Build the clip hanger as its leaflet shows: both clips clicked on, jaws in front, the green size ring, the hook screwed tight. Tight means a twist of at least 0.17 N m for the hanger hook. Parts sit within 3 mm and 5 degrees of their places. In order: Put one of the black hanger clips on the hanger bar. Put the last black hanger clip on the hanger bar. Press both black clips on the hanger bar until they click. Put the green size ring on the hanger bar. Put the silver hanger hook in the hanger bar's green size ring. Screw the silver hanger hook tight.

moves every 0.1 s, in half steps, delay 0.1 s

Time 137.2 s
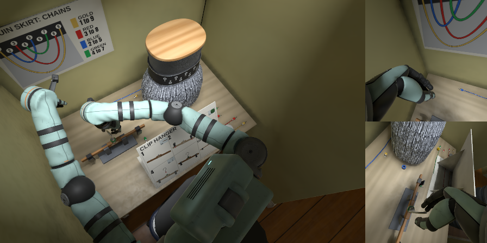C565 R441736344456590493588544515024t513522604i517557605m504558605e511691345 L405697355538585537593464488002t513468605i518454605m504453605e440681273

R505536496500548500500
R505512494500588500500
R504498492501608502500
R504496492501616502500
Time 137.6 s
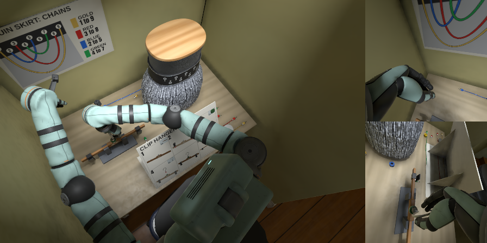C565 R441744344457590510588544481024t512521604i517557605m504558605e511695343 L405697355538585537593464488002t513468605i518454605m504453605e440681273

R501496492500616500500
R499496493498616501500m499500500e494486495
R499496493498616501500t501499501
R499496496498616501500
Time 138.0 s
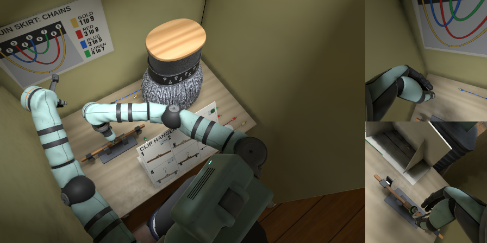C565 R441744344480590540540545420024t512521604i517557605m504558605e510693342 L405697355538585537593464488002t513468605i518454605m504453605e440681273

R498496497498616501500t501500500
R496496498498616501500
R496498501500616500500
R497498502500616500500t502501500m500500499
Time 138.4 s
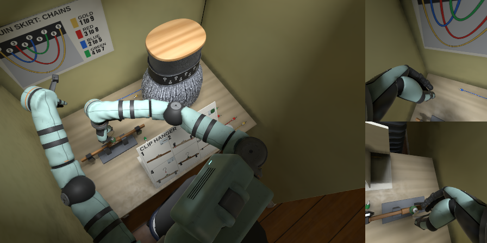C565 R441744344519590540462544419025t512520605i517557605m503558605e511692345 L405697355538585537593464488002t513468605i518454605m504453605e440681273

R498496501500616503500
R500496503500616503500
R501496504498616501500
R501494504498600501500m500499500e504480512
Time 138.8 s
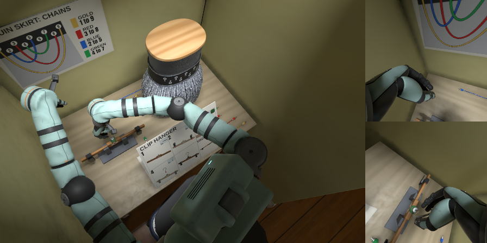C565 R440744343543590511413544478024t513521605i517557605m503558605e514690350 L405697355538585537593464488002t513468605i518454605m504453605e440681273

R503492500500518500500
R504486495500430500500
R507474492500392500500t499500500
R508464494500384500500
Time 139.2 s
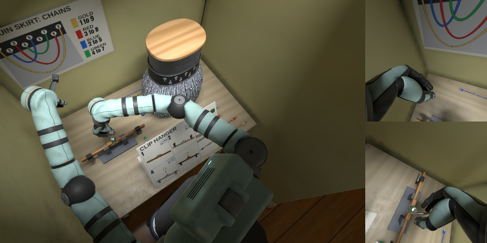C565 R440742344542590514415544472024t514521605i517557605m503557605e515688351 L405697355538585537593464488002t513468605i518454605m504453605e440681273

R508462494500382500500
R509466495500384500500
R510478497502384499500
R510488497502384499500e484492477
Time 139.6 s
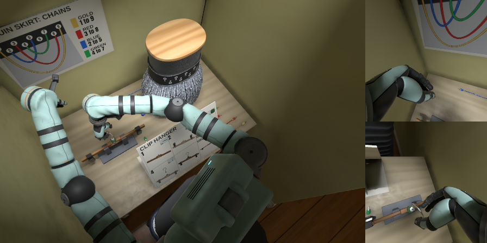C565 R441735344515590541468544416024t513521605i517557605m503557605e512688347 L405697355538585537593464488002t513468605i518454605m504453605e440681273

R512494499502384499500e487494480
R510496503502384499500e490500480
R510498503500384500500
R508498504500384500500
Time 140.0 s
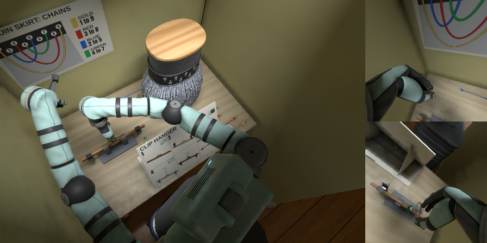C565 R441734344477590538546544423024t513521605i517557605m503557605e510687344 L405697355538585537593464488002t513468605i518454605m504453605e440681273

R506498505502384499500
R504498505502384499500
R504502505502384499500e505506504
R502506503500394500500
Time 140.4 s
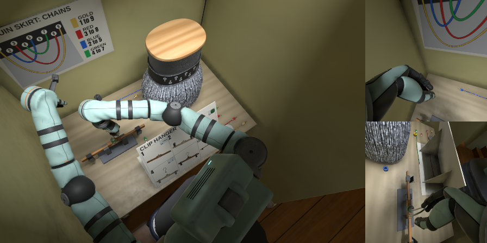C565 R441735344456590506589544488024t513521605i517557605m503557605e510690344 L405697355538585537593464488002t513468605i518454605m504453605e440681273

R502504503500436500500
R504500499501478502500
hold
hold
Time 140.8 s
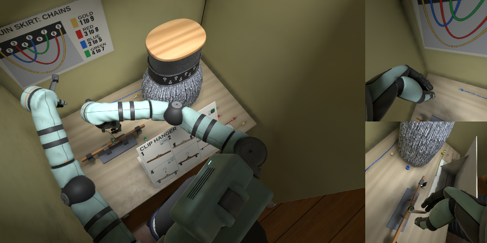C565 R441736344457590488586544524024t513521605i517557605m503557605e511692346 L405697355538585537593464488002t513468605i518454605m504453605e440681273

R503524498500504500500
R503550498500516500500
R503536498500552500500
R504512495500588500500
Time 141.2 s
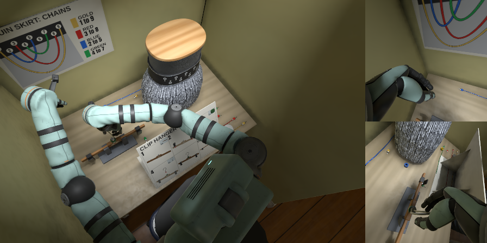C565 R441743344457590493589544514024t513521605i517557605m503557605e511695345 L405697355538585537593464488002t513468605i518454605m504453605e440681273

R504500492500608500500
R505498491500614500500m500501501
R503496490501616502500
R499496493500616500500
